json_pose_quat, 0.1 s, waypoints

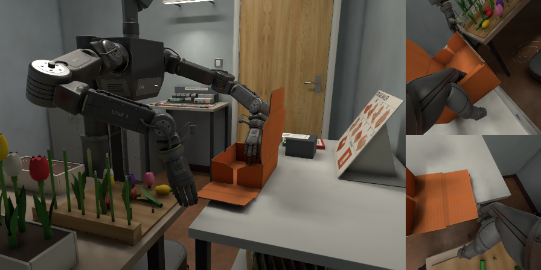R 430 -353 75, -12 58 -80, 61 -59 -52, 71, tips 12 -2 104, 16 83 105, 3 81 105, -11 82 102, -23 80 90. L 541 8 67, 1 7 -100, 7 100 7, 50, tips 13 -8 105, 17 -70 105, 4 -70 105, -10 -71 102, -24 -73 92. Base. Camera 723 -1075 413, -32 92 -23, 95 33 0
{"right": {"position": [0.430, -0.353, 0.075], "rotation": [0.310, -0.891, -0.328, -0.048], "gripper": 0.071, "thumb": [0.012, -0.002, 0.104], "index": [0.016, 0.083, 0.105], "middle": [0.003, 0.081, 0.105], "ring": [-0.011, 0.082, 0.102], "little": [-0.023, 0.080, 0.090]}, "left": {"position": [0.541, 0.008, 0.067], "rotation": [0.003, 0.034, 0.999, 0.033], "gripper": 0.050, "thumb": [0.013, -0.008, 0.105], "index": [0.017, -0.070, 0.105], "middle": [0.004, -0.070, 0.105], "ring": [-0.010, -0.071, 0.102], "little": [-0.024, -0.073, 0.092]}, "base": [0.000, 0.000, 0.000]}

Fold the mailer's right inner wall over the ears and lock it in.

{"right": {"position": [0.432, -0.340, 0.111], "rotation": [0.312, -0.888, -0.334, -0.046], "gripper": 0.069, "thumb": [0.013, -0.002, 0.104], "index": [0.018, 0.080, 0.106], "little": [-0.023, 0.082, 0.089]}, "left": {"position": [0.540, 0.009, 0.062], "rotation": [0.003, 0.034, 0.999, 0.037], "gripper": 0.053, "index": [0.017, -0.075, 0.105], "middle": [0.003, -0.072, 0.106], "little": [-0.024, -0.072, 0.092]}, "base": [0.000, 0.000, 0.001]}
